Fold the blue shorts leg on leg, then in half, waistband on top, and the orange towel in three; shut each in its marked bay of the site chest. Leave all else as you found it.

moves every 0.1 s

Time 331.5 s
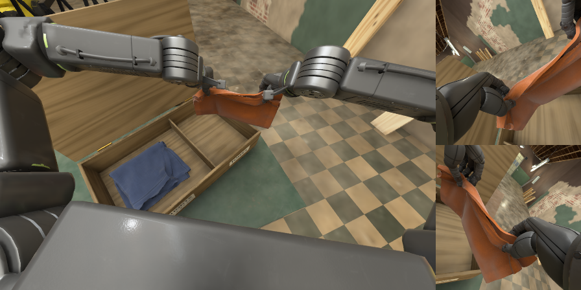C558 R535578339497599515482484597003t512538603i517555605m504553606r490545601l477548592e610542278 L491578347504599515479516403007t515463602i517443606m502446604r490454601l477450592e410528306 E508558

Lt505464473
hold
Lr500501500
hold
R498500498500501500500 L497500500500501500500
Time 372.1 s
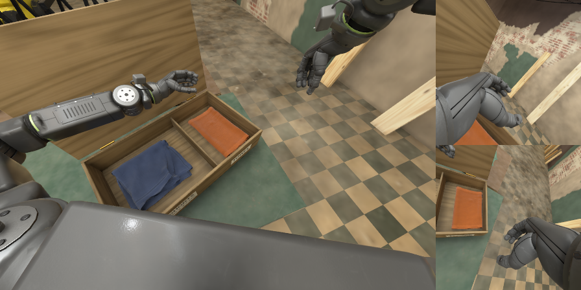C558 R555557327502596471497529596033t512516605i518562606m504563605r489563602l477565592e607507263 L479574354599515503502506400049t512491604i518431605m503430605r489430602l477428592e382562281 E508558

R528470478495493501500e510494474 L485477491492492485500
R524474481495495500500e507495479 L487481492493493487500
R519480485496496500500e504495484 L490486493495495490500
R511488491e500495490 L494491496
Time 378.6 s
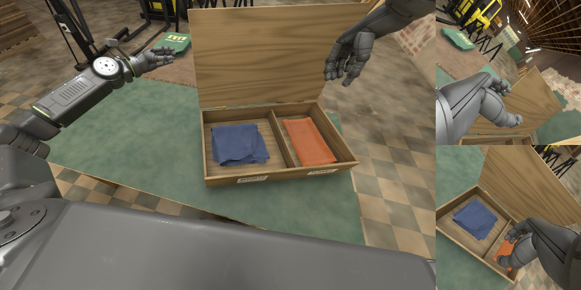C558 R564547321504594466490534594033t512516605i518562606m504563605r489563602l477565592e610504253 L458565384599500511511486402049t512491604i518431605m503430605r489430602l477428592e388568287 E508558

L500499545496499500500
L503499545497499500500
L505499539497499500500
L506500530498499500500
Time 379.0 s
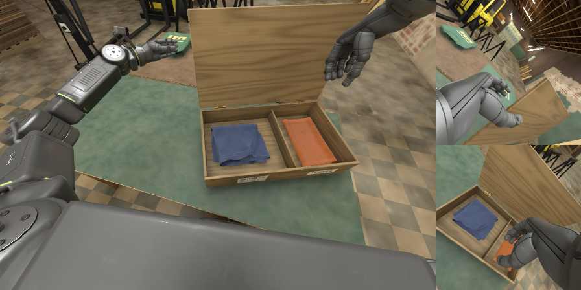C558 R564547321504594466490534594033t512516605i518562606m504563605r489563602l477565592e610504253 L458565399599500511511481402049t512491604i518431605m503430605r489430602l477428592e399569299 E508558

L505500517
hold
hold
hold
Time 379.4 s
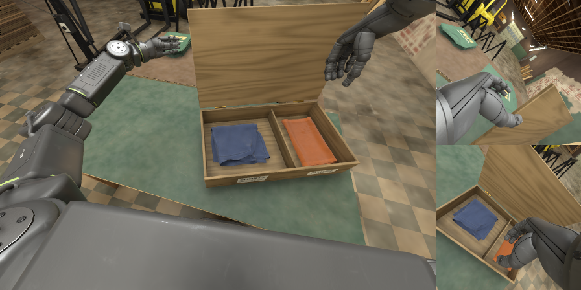C558 R564547320503594466490534594033t512516605i518562606m504563605r489563602l477565592e610504252 L459566404599500511511480403049t512491604i518431605m503430605r489430602l477428592e404569302 E508558

hold
hold
hold
L500499499
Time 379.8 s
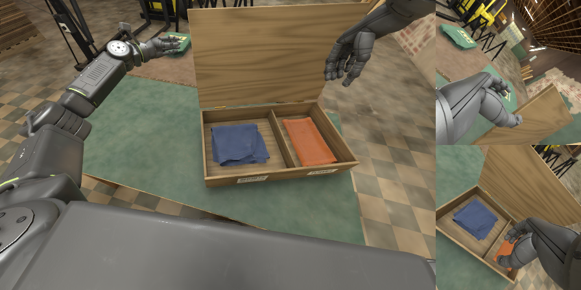C558 R564547320503594466490534593033t512516605i518562606m504563605r489563602l477565592e610504253 L459566404599500512512480403049t512491604i518431605m503430605r489430602l477428592e404569302 E508558

L500499500
hold
hold
hold
L504499499
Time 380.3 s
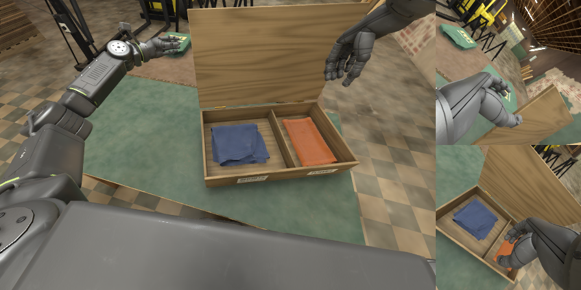C558 R564547320503594466490534593033t512516605i518562606m504563605r489563602l477565592e610504253 L459566405599500512512480403049t512491604i518431605m503430605r489430602l477428592e404569303 E508558

L508499501
L513499502499500500500
L517499504
L520500504
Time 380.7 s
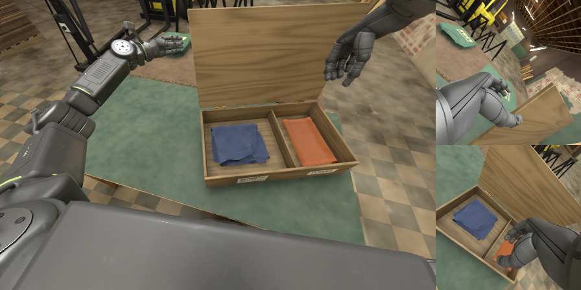C558 R564547320503594466490534593033t512516605i518562606m504563605r489563602l477565592e610504253 L463566406599500512512480403049t512491604i518431605m503430605r489430602l477428592e406568304 E508558

L521500504
L520499503
L521499502
L521499501
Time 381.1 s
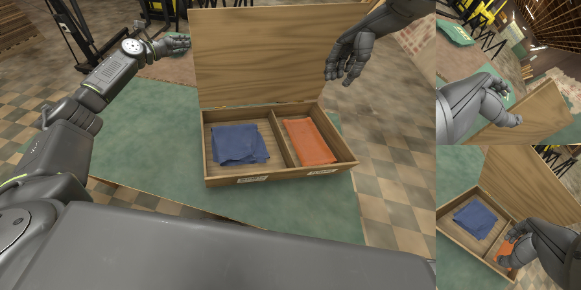C558 R564547320503594466490534593033t512516605i518562606m504563605r489563602l477565592e610504252 L470566407599500512512479403049t512491604i518431605m503430605r489430602l477428592e410568307 E508558

L521499500
L517499500
L514499499
hold
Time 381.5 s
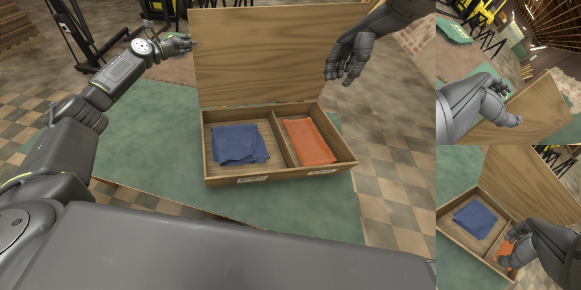C558 R564547320503594466490534593033t512516605i518562606m504563605r489563602l477565592e610504252 L477566408599500512512479403049t512491604i518431605m503430605r489430602l477428592e413568308 E508558

hold
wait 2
L500499499
Lt500496500i500503500m500503500r500503500l500503500
Lt500494500i500505500m500505500r500505500l500505500
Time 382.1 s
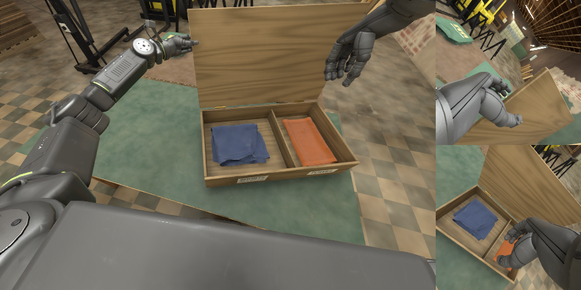C558 R564547320503594466490534594033t512516605i518562606m504563605r489563602l477565592e610504253 L478566408599500512512479403048t512491604i518431605m503431605r489430602l477428592e413568309 E508558

Li500505500m500505500r500505500l500505500
Lt500496500i500505500m500505500r500505500l500505500
Lt500496500i500505500m500505500r500505500l500505500
Lt500496500i500505500m500505500r500505500l500505500
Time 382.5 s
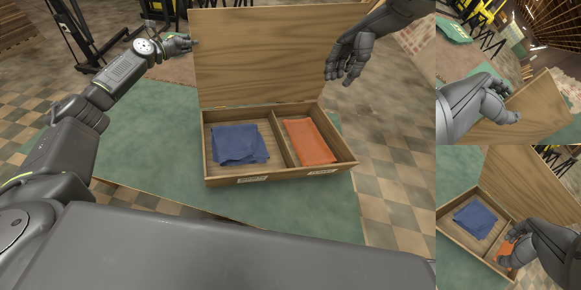C558 R564547320503594466490534593033t512516605i518562606m504563605r489563602l477565592e610504252 L478566408599500512512479403035t512485604i518438605m503437605r489437602l477435592e413568309 E508558

Lt500496500i500505500m500505500r500505500l500505500
Lt500496500i500505500m500505500r500505500l500505500
Lt500496500i500505500m500505500r500505500l500505500
Lt500496500i500505500m500505500r500505500l500505500
